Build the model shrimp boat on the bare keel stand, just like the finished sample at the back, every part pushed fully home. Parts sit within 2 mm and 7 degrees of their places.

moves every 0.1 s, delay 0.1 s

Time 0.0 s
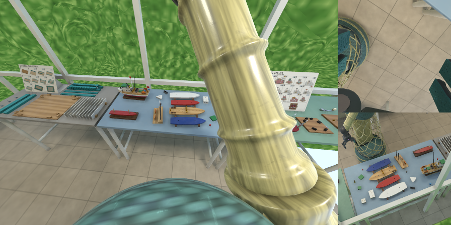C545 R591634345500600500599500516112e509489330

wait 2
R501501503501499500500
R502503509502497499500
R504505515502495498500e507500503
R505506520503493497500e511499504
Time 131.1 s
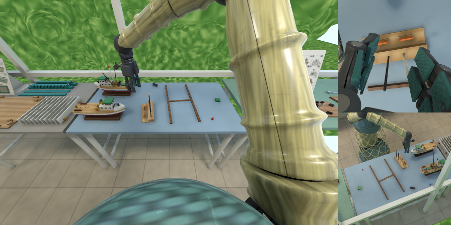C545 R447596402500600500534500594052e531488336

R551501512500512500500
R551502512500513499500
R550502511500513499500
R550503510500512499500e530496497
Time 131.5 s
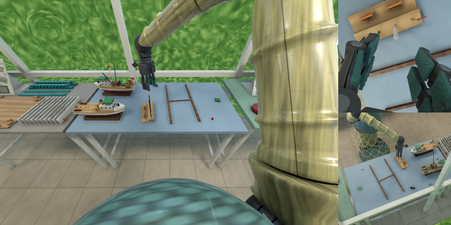C545 R469597407500600500551500586052e545484334

R551503511500512500500e531497498
R552503512500513500500e527497496
R551503512500513499500
R549504511500513499500
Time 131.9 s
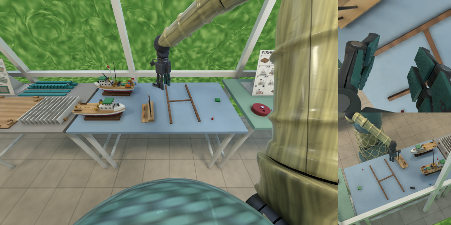C545 R492598412500600500567500574052e558482332

R550504511500513500500
R551505511500513500500
R551505511500513499500e523502498
R550506511500513499500
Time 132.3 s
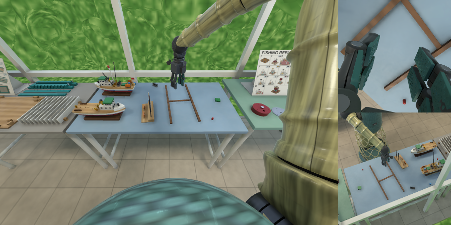C545 R518601418500600500582500557052e572482330

R550506511500513499500
R550506511500513500500
R549506512500513500500
R550507512500513499500e520507500
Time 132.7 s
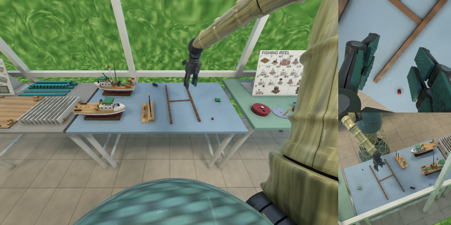C545 R538603422499600500591501542052e580483329

R550509511500513499500
R550510511500512499500
R550510511500512499500
R549512510500512499500
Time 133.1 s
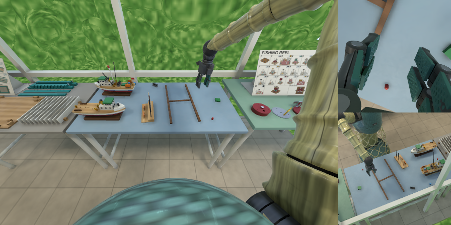C545 R560607427500600499597500523052e588487329

R548514511501511500500e520513504
R547516511501511500500e521515505
R547519510500511499500e517516507
R543524509500510499500
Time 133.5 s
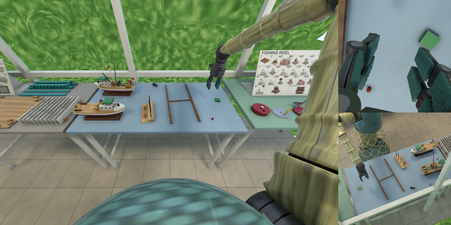C545 R584615433500600499600500504052e599495332

R540530509500510500500
R532537508501510500500
R524542505501509499500
R513541502501507499500
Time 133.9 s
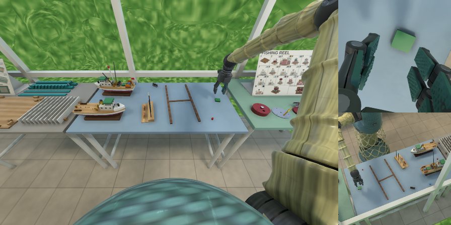C545 R599632436499600499599500488052e603505338

R505534501501506499500
R501519500
R499505500500501500500
R499499499
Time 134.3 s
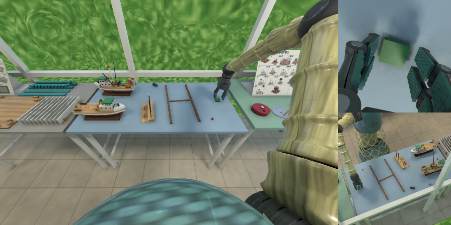C545 R601642436500600500599500483052e602509341

hold
hold
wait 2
R498498499
hold
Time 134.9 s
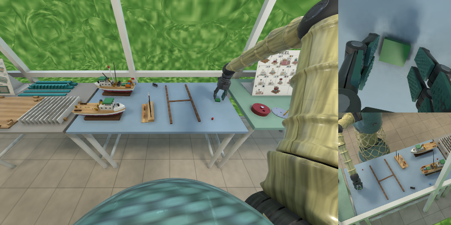C545 R601641436500600499598500483052e603510342

hold
R500500500
hold
R500504500
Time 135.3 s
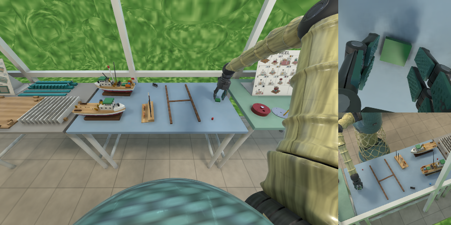C545 R601641436500600499599500483052e602509342

R500510499
R500514499e503508503
R500513500
R500508500
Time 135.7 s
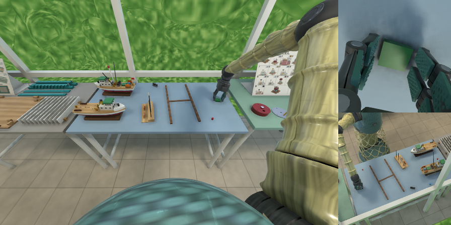C545 R601646436500600499599500483052e603512343

hold
hold
R499499499501500500460
R500500500500500500460
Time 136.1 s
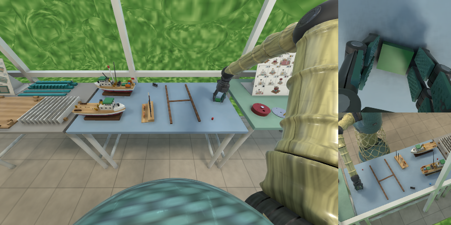C545 R601647436500600500599500483049e603513343

R500500500500500500460
R499500500500500500490
R499500499500500500490
R500500499500500500490
hold
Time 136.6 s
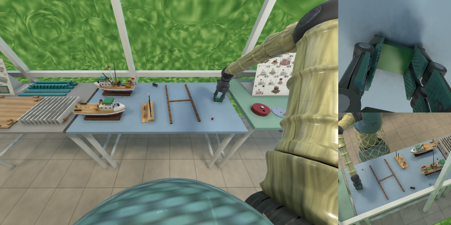C545 R601647436500600500599500483040e603513343

R500499500
hold
R499500500
hold
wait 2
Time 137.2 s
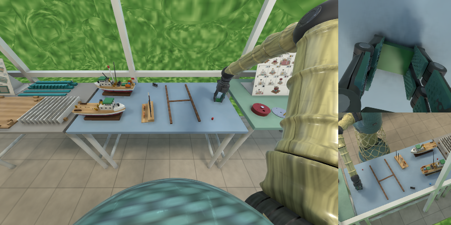C545 R601647436500600500599500483040e603513344

R499482499
R498465499500499500500
R497457499
R497462498
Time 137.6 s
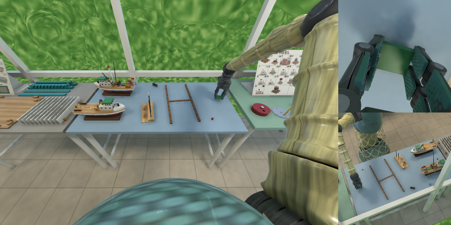C545 R600635436500600500599500484040e603506339

R498478500
R499493500
hold
hold
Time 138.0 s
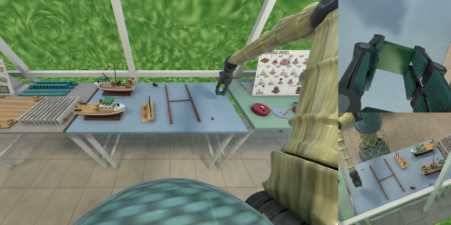C545 R600630436500600500599500484040e602503337

B500500501
B500500511
B500500528
R497500501 B500500541
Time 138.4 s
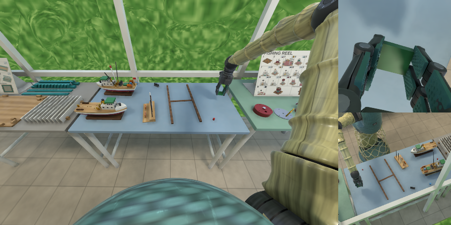C545 R600630436499600500599501484040e602503337

B500500544
R498499500 B500500536
B500500519
R502499499 B506500510
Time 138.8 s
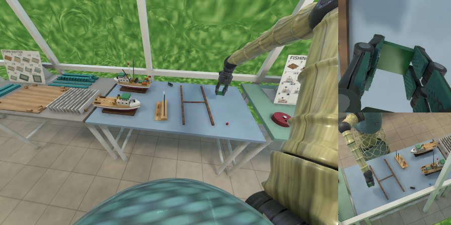C545 R600630436500600500599499484040e602503337

R503499498e507502498 B518500517
R499501502 B531501530
R496503504 B542502541
B550502547
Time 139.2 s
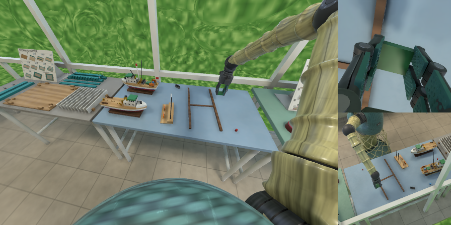C545 R599630436499600500599501484040e603503337

R497499500 B554502550
B552502550
B547502546
B539502538
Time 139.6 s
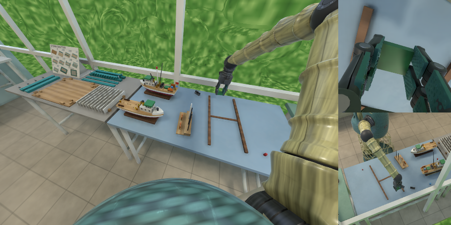C545 R599630436500600499599500484040e603504337

B527501525
R501497497 B512500510
R504497495
hold
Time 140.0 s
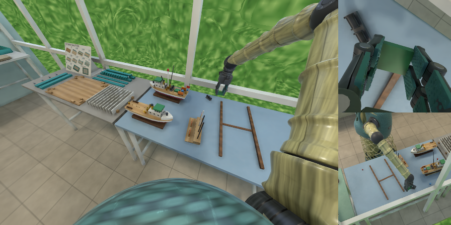C545 R600630436500600499599500484040e603503337

hold
hold
R499499500
R500498499
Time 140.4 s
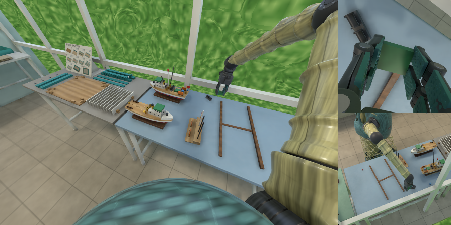C545 R600630436500600500599500484040e603503337

hold
hold
R499484500
R497466499
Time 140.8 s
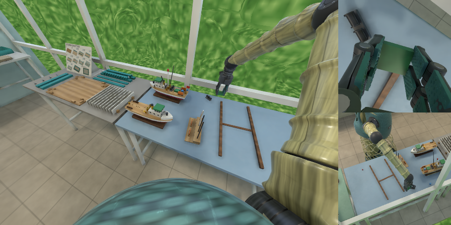C545 R600627436500600500599500484040e603502336

R490454496
R481452494500501500500
R470459492500502500500
R461467489499502500500e481477487
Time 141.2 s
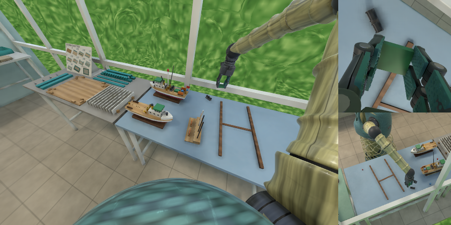C545 R592608434500600501598501482040e598491329

R454476488499503500500e478479490
R450484487e474481493
R448491486500502500500e472484494
R447495485500503500500e472486495
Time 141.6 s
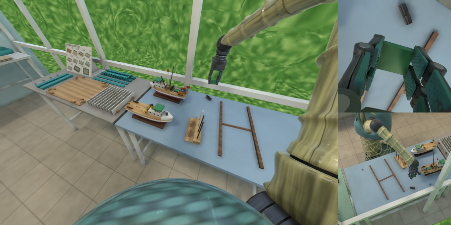C545 R574601429500600500598500479040e590484326

R447497485500503500500
R448500486500502500500
R447502486499502501500
R448502485499503501500
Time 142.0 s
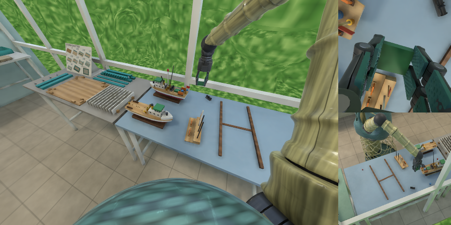C545 R550600422501600500597499475040e576478324

R448503485500503501500e470494498
R448504485500502500500e470495499
R447505486500502500500e468496499
R448506486500503501500
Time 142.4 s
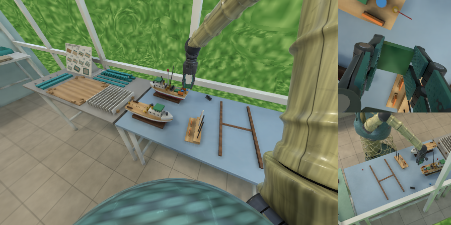C545 R524602415501600500596499471040e557474323

R448506485500503501500
R449506486500503500500
R448507486
R448508486500502501500
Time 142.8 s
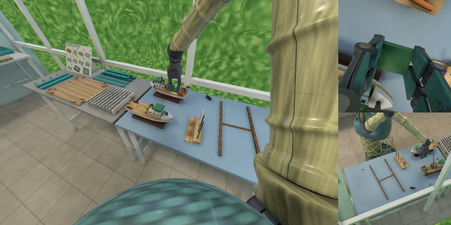C545 R504605410501600500594499467040e545474323

R449508486500503501500e468503499
R449507485500503501500e468505499
R448508486500502500500e466506497
R448509486500502500500
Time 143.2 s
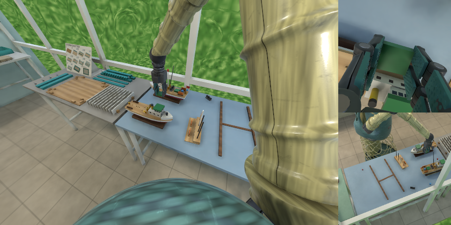C545 R478609403501600500593499463040e525476322

R449510486500502500500
R449512486500502501500
R450514486500502501500
R453517487500502501500e470514500
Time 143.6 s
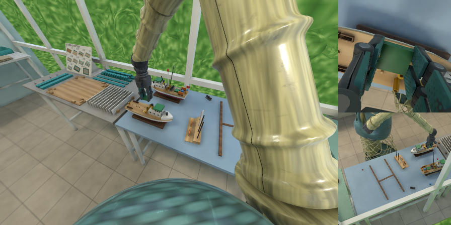C545 R456614397501600500592499460040e508481320

R465520490e485515509
R479522493500501500500e495514513
R491513498
hold
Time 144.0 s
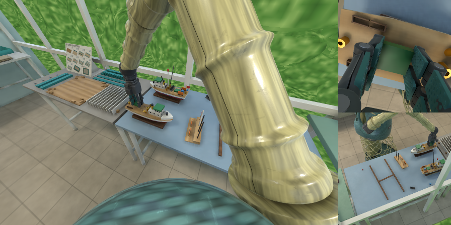C545 R445623393501600500591499458040e503487323

hold
hold
hold
hold
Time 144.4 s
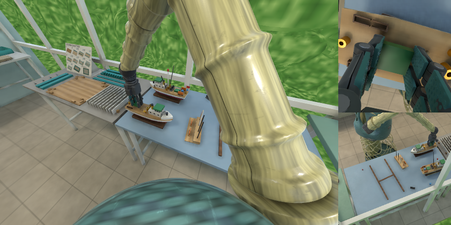C545 R445622394501600500591499458040e503487324

R500500500
R501500500
hold
hold
R500500500
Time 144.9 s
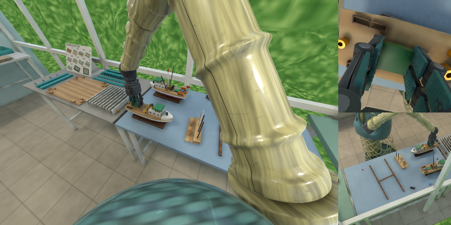C545 R445622394501600500591499458040e503487324

hold
R500501500
R499503498500500501500
R499504498
R500505499
R500506499
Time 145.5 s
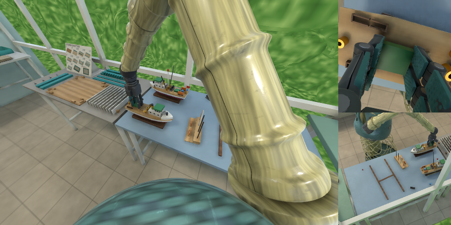C545 R445624393500600500591500458040e503487324

R500508500
R500508500
hold
hold
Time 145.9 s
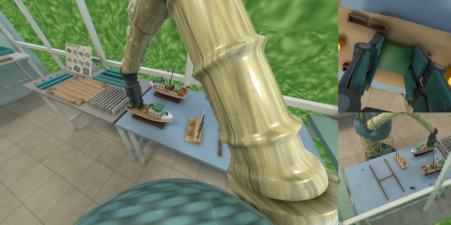C545 R445626393500600500591500458040e503488325

R500501500
R500500500500500500510
R500500500500500500509
hold
hold
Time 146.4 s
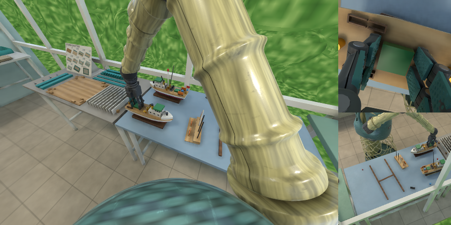C545 R445626393500600500591500458049e503488325

R500497500
R500487500
R501475499
R506465498500496500500
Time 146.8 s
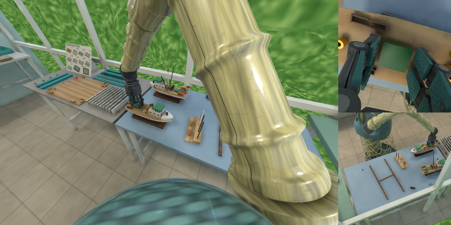C545 R445622393500600500591500458049e503487324

R513460497500492500500
R526462497500489500500
R538468497500488500486e544478493
R545474501500488500500
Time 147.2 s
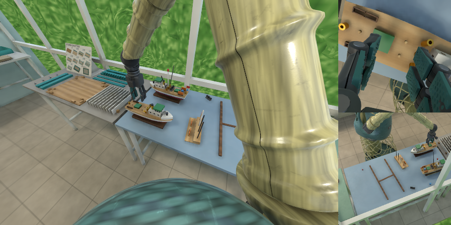C545 R456604392500600500596500473044e519475318

R549480507499487500500
R550485511499486499500
R549488515500486499500
R548490519500486500500e546501509
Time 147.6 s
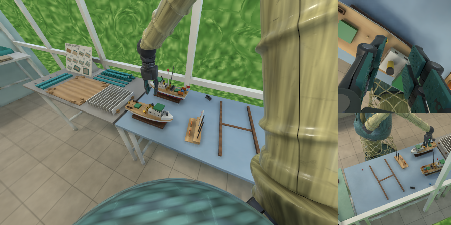C545 R477597396500600500600500494035e539471318

R548491522500485500500e546505512
R547494526500485499500e542508512
R544495528500485499500
R542496530500484499500
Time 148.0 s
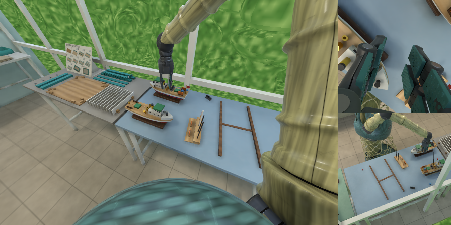C545 R498593407499600500599501517035e559474323

R541497533500484499500
R539499536500484499500
R537500538500484500500
R534503539501485500500e526525520
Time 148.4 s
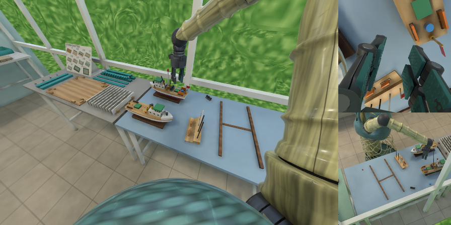C545 R516593423499600499591501541035e572483331

R532505541501485499500
R529508543501484499500
R525511545501484500500
R521515545501485500500
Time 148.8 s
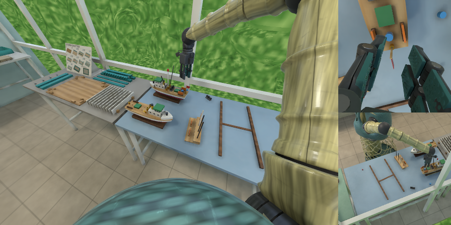C545 R529596442500600500579501562035e579496341

R518520545501486500500
R513526543501486499500
R508532540501486499500
R503539534501486500500e491544527
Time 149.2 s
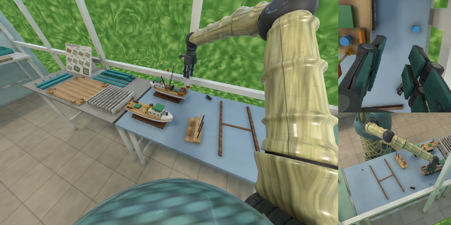C545 R536607461500600499563501577035e577514354

R500544528501487500500e492544524
R499548521501488500500
R496550514501488500500
R496546508502490500500
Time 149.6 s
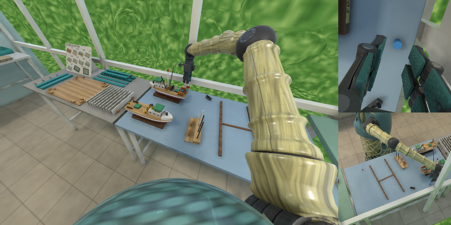C545 R537628471500600499547501588035e573533363

R497539504502493500500
R498522501501496500500
hold
hold
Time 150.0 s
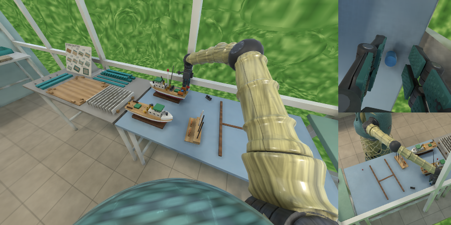C545 R536639472500600500540500591035e572539365

hold
hold
hold
R499500499
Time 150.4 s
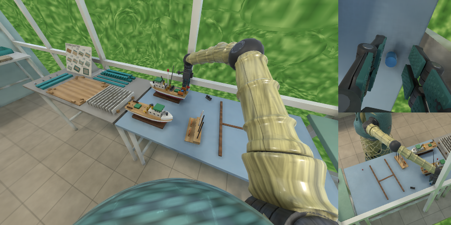C545 R536639472500600500541500591035e572539365

R498500499
hold
hold
hold
R501508499
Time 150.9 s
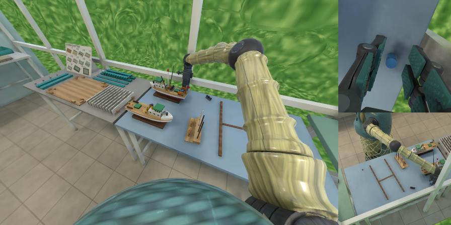C545 R536639472500600500541500591035e572539365

R501516499
R501518499
R500513500
R500506499
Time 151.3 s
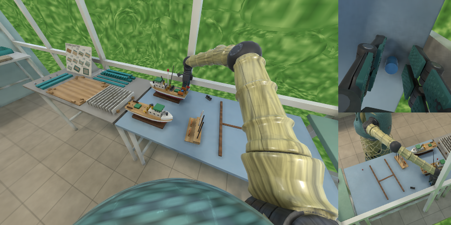C545 R536645472500600500541500591035e572542366

hold
hold
R500500500500499500466
hold
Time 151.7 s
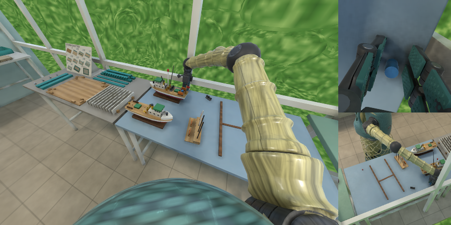C545 R536646472500600500540500591035e572542366

hold
hold
hold
hold
R499484499e503493498
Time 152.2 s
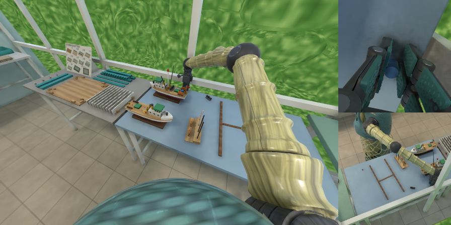C545 R536646472500600500540500592018e572542366

R499467498e505483494
R500454494e506473491
R499449489e508468488
R498450483e511464484
